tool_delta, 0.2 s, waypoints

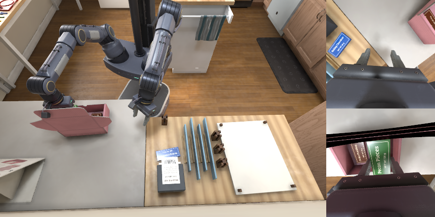R -459 717 394, 0 100 0, -100 0 -9, 54. L -101 707 364, -25 93 -26, -74 -1 67, 61. Base. Camera 839, 1 86 51, 100 -2 0

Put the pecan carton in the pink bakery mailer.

R500500500500500500498 L485451502494501515500 B500500500
